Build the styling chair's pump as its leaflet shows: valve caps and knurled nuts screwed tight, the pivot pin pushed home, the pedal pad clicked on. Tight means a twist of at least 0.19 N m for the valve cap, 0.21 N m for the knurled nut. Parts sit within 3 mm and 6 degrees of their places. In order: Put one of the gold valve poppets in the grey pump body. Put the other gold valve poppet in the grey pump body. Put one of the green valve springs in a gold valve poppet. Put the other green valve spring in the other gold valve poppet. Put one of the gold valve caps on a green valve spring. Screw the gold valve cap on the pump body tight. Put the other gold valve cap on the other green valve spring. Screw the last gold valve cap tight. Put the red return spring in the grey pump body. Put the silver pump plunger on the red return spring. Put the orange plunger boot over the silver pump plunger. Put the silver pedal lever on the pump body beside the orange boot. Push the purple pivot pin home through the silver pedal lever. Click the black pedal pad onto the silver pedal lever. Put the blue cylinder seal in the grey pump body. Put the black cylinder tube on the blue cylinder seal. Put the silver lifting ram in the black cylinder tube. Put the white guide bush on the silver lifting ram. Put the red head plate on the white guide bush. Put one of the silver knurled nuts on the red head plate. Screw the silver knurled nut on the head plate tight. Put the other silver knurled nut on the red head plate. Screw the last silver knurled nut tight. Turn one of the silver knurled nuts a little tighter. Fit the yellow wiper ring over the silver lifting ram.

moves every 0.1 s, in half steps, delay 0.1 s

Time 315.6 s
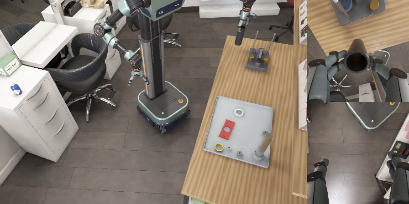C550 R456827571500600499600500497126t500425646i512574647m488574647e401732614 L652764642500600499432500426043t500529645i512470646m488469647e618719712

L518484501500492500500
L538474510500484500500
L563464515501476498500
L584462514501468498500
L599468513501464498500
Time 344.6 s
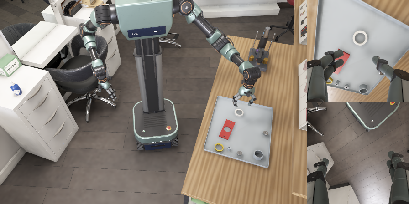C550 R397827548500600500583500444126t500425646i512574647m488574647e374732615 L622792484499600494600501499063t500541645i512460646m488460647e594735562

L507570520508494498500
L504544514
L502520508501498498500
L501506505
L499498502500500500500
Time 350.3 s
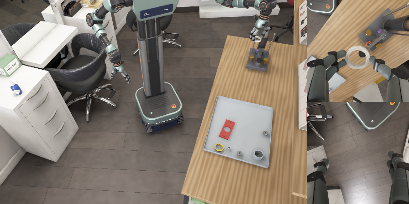C550 R419827591500600500593500464126t500425646i512574647m488574647e381732650 L663749596500600500592500539048t500533645i512467646m488468646e622713660

B474509515
B486505509
hold
hold
hold
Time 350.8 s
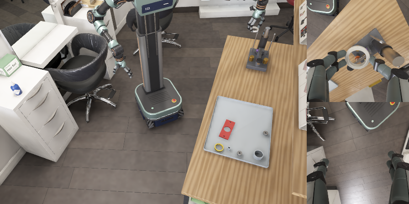C550 R422827601500600500595500469126t500425646i512574647m488574647e381732657 L665749618500600499590500544048t500533645i512467646m488468646e622713679

hold
hold
hold
hold
hold
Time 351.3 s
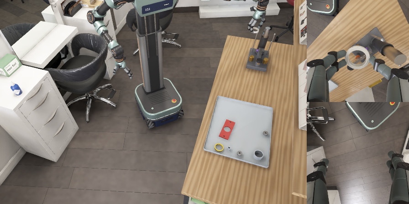C550 R422827600500600500595500469126t500425646i512574647m488574647e381732657 L666749617500600500590500544048t500533645i512467646m488468646e622713679

hold
L498498499
L506496506500498500500
L524494514500492500500
L549492523500486500500
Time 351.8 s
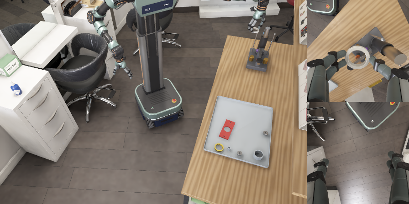C550 R422827600500600500595500469126t500425646i512574647m488574647e381732657 L666749617500600500590500544048t500533645i512467646m488468646e622713679

L573492530498480499500
L584492534499478497500
L584490534499478497500
L567496527501480498500
L546508520501484498500
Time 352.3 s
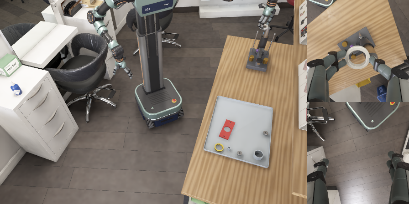C550 R422827600500600500595500469126t500425646i512574647m488574647e381732657 L685747624500600499581501559048t500533645i512467646m488468646e624709671

L525512512502490497500
L510506506
hold
hold
hold
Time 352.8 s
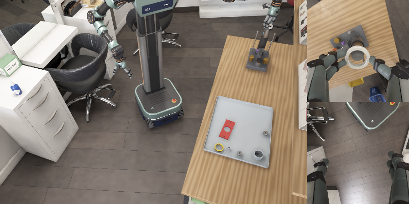C550 R422827600500600500595500469126t500425646i512574647m488574647e381732657 L692750627501600500576499565048t500533645i512467646m488468646e624707665

hold
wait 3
L496502502497500501500
L498510503
L499520502
L497528501
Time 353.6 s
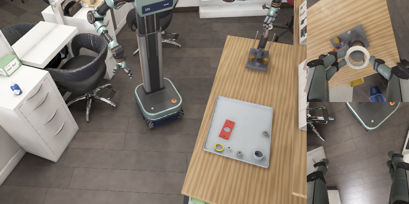C550 R422827600500600500595500469126t500425646i512574647m488574647e381732657 L693751627501600499576500565048t500533645i512467646m488468646e624707666

L497532501
L497532501
L496532502
L498532503
L499532502
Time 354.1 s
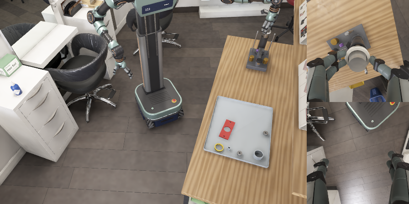C550 R422827600500600500595500469126t500425646i512574647m488574647e381732657 L692761627500600499576500565048t500533645i512467646m488468646e623710666

L497530501
L497526501
L497522501
hold
L496502502
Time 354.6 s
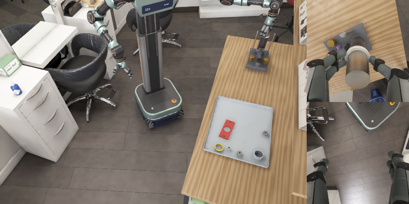C550 R422827600500600500595500469126t500425646i512574647m488574647e381732657 L692769627500600499576500565048t500533645i512467646m488468646e622712665

hold
hold
Lt500493499i500505500m500504500
L499496502t500498500i500502500m500502500
Lt500501500i500499500m500499500
L497494501t500502500i500498500m500498500
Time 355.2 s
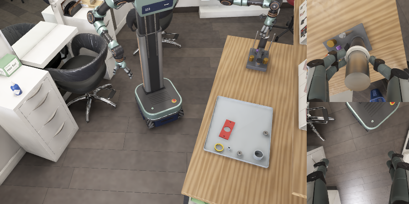C550 R422827600500600500595500469126t500425646i512574647m488574647e381732657 L692769627501600499576500565049t500533645i512467647m488467647e622712665

L496476502t500503500i500497500m500497500
L496458502t500504500i500496500m500496500
L499444502t500505500m500496500
L497438501i500497500m500496500
L497434501
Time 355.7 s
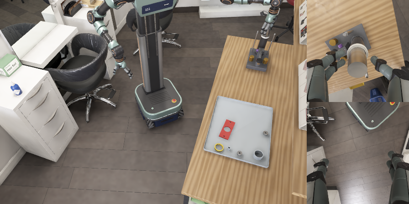C550 R422827600500600500595500469126t500425646i512574647m488574647e381732657 L693762627501600499576500565057t500538645i512463647m488464646e623710666

L496438500
L491448495500502500500
L486460488500504500500t500496500i500504500m500504500
L471478470500510500500t500497500i500502500m500502500
L460494454500516500500t500497500i500503500m500503500
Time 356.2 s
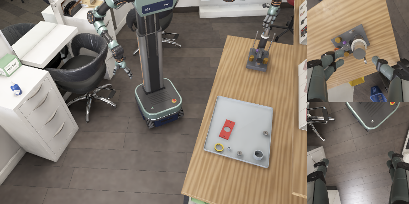C550 R422827600500600500595500469126t500425646i512574647m488574647e381732657 L691747626501600499577500564060t500540645i512462647m488462646e624706665

L460502454500516500500t500497500i500502500m500502500
L466500462500514500500t500494499i500505499m500505499
L480500479t500498500i500501500m500501500
Lt500501500
hold
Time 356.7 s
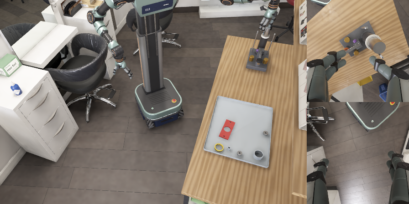C550 R422827600500600500595500469126t500425646i512574647m488574647e381732657 L683747615501600499584499555050t500533645i512467646m488466646e622711662

hold
hold
hold
B502499498
B508496493
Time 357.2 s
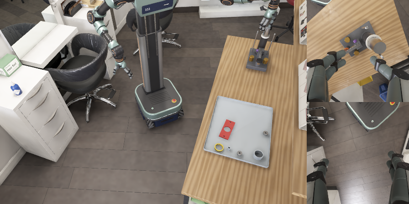C550 R422827600500600500595500469126t500425646i512574647m488574647e381732657 L683747615501600499584500555053t500536645i512466646m488465646e622711662

B516491486
B524486479
B533482472
B540478465
B546474460
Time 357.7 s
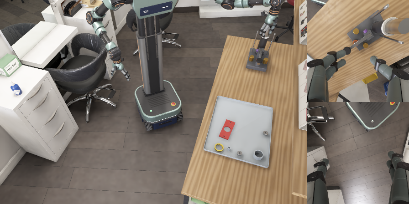C550 R417827594500600500593500463126t500425646i512574647m488574647e379732653 L678747593501600499587500550053t500536645i512466646m488465646e620711643

B550471456
B554468452
B557466449
B559464447
B559465447
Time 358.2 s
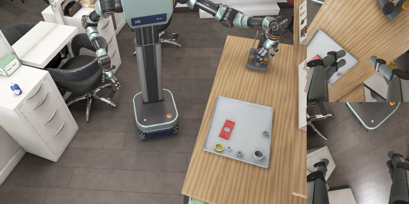C550 R399827574500600500585500448126t500425646i512574647m488574647e372732639 L656747529500600499594500534053t500536645i512466646m488465646e607711589

B560465446
B558466449
B555467451
B549471456
B544475460
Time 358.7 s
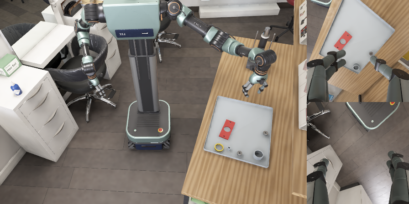C550 R375827557500600500573500432126t500425646i512574647m488574647e361732627 L618748462500600499599500515053t500536645i512466646m488465646e582711531

B539478465
B531483473
B525486478
B516491486
B507496493
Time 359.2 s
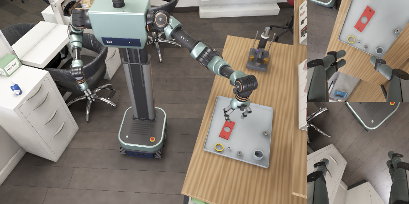C550 R358827549500600500565500424126t500425646i512574647m488574647e353732620 L589747426501600499600499503053t500536645i512465646m488465646e562711499

hold
hold
hold
hold
hold
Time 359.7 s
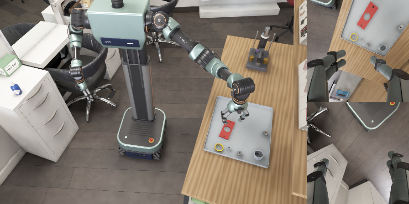C550 R357827550500600500564500423126t500425646i512574647m488574647e353732620 L587747424500600499600500502053t500536645i512465647m488465646e560711496

hold
L498496503
hold
hold
hold
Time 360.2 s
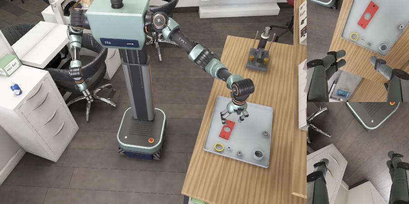C550 R357827549500600500564500423126t500425646i512574647m488574647e353732619 L586747423500600499600500502053t500536645i512465646m488465646e559711496

Lt500504501i500496501m500496501
Lt500515504i500485503m500486503
Lt500529503i500471502m500471502
Lt500531500i500468500m500468500
Lt500524497i500478498m500478498
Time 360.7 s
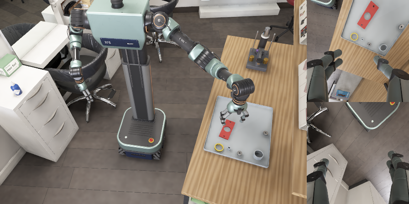C550 R357827549500600500564500423126t500425646i512574647m488574647e353732619 L586747423500600499600500502081t500550649i512452650m488452649e559711496

Li500488497m500488497
Lt500506498i500493498m500493498
hold
Lt500502499
L498498503t500498500i500502500m500503500
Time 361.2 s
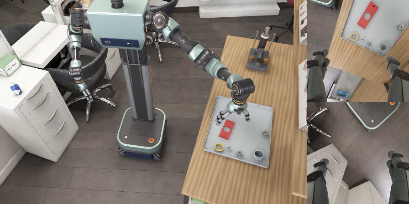C550 R357827549500600500564500423126t500425646i512574647m488574647e353732619 L586747423500600499600500502126t500574646i512426647m488427647e559711496

L501510510500504500500t500489500i500512500m500512500
L505528519500508500500t500488500i500512500m500512500
L510550531500512500500t500490499i500511499m500511499
L514568540500516500500t500493499i500511499m500511499
L515578546500520500500t500494500i500511500m500511500
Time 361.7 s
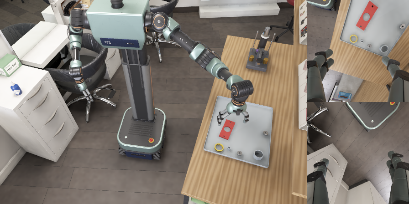C550 R357827549500600500564500423126t500425646i512574647m488574647e353732619 L587754427500600499600500497106t500563646i512438647m488439647e562713501

L516582548500522500500t500494500i500512500m500513500
L516584548500522500500t500494500i500513498m500513497
L514584547500520500500t500493500i500512494m500512493
L514584547499520502500t500492500i500513488m500510490
L516584548500522500500t500491499i500506493m500505493
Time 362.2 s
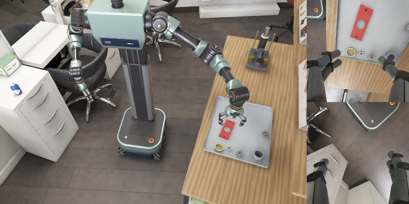C550 R357827549500600500564500423126t500425646i512574647m488574647e353732619 L592777439500600500597499477078t500553646i512457644m488458644e569716515

L516584548500522500500t500491496i500504494m500504494
L514584547500520500500t500491492i500501497
L515580546500520500500t500492492
L515578543500520500500t500495493
L510562535500516500500t500496496
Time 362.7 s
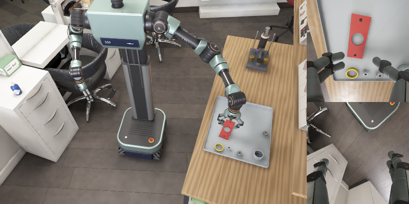C550 R357827549500600500564500423126t500425646i512574647m488574647e353732619 L596800451500600500591500459056t500539639i512466634m488465635e570720524

L507544527500510500500t500499502i500502500m500502500
L505524515500506500500t500501500i500499500m500499500
Lt500500499i500499500m500499500
L497498501t500499496i500499500m500499500
hold
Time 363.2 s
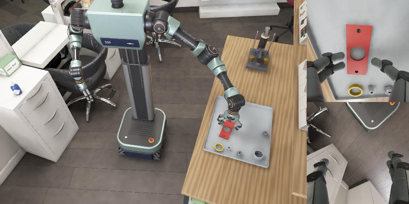C550 R357827549500600500564500423126t500425646i512574647m488574647e353732619 L598811457499600500587501451054t500537636i512465634m488465634e568725525

L499498502
L499512502499500497500
L499530502
L499536502
L499530502
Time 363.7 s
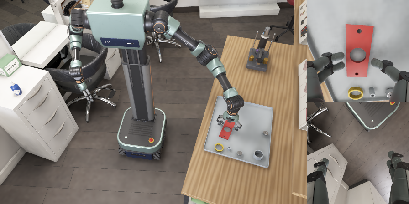C550 R357827549500600500564500423126t500425646i512574647m488574647e353732619 L598814457500600500587500451053t500535633i512465634m488465634e566727524

L499518502
hold
hold
hold
hold
hold
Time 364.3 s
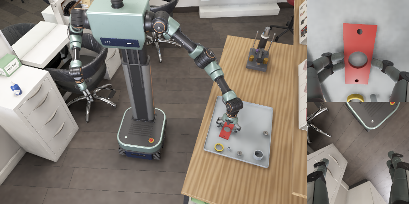C550 R357827549500600500564500423126t500425646i512574647m488574647e353732619 L598819457501600500587499451053t500536633i512465634m488465634e563729522

L502500501
hold
Lm500501500
hold
Li500501500
Lt500495497
L500498500500498500500
Lt500496497
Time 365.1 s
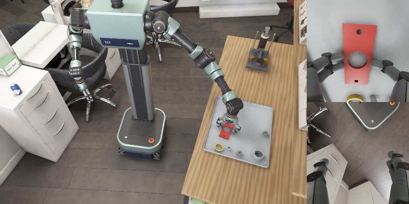C550 R357827549500600500564500423126t500425646i512574647m488574647e353732619 L598819457500600500587499451052t500534632i512465634m488465634e563729522

Lt500499501i500505499m500505499
hold
Li500504499
Lt500498500m500503499
Li500502500
L500500500
L500498500500502500500
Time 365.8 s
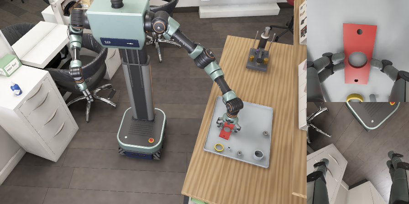C550 R357827549500600500564500423126t500425646i512574647m488574647e353732619 L598818457500600500587500451049t500533632i512467633m488466633e563729522

hold
Lt500497499i500502499
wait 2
Li500503499m500503499
L499498502500498500500t500497499i500504499m500504499
Lt500496499
Lt500495498i500505499m500505499
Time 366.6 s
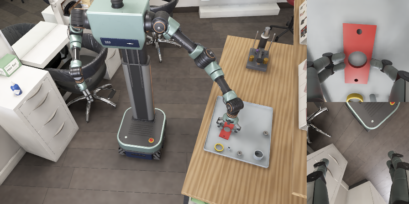C550 R357827549500600500564500423126t500425646i512574647m488574647e353732619 L598818457500600500587500451048t500533632i512467633m488467633e563729522

L500496500t500494498
Li500506498
Lt500493497m500506498
Lt500492497
Li500507498m500507498
hold
Lt500491496i500508497m500508497
hold
Lt500489496i500509497m500509497
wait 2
Lt500487495i500510497m500510497
hold
L499480502t500486494i500511496m500511496
L498458499
L497434489498492499500
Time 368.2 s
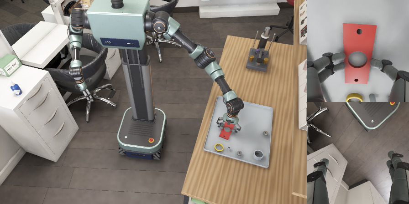C550 R357827549500600500564500423126t500425646i512574647m488574647e353732619 L598817457500600500587500451048t500533632i512467633m488467633e564728522

L492416477500480500500t500485494i500513496m500513496
L489402466500472500500t500484493
L489396459500468500500
L490394457500466500500t500483492i500514495m500514495
L490394457500466500500
